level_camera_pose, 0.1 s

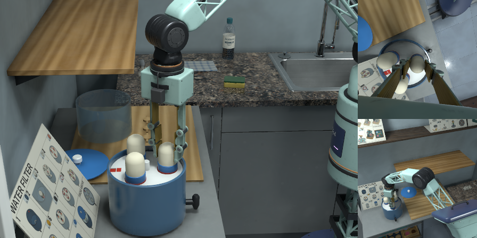R -27 740 1290, 1 100 0, 89 -1 -46, 51. Camera 946, 0 45 90, 100 0 0
R493685573501600500589499454051

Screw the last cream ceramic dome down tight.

R493685573500600500589499454068
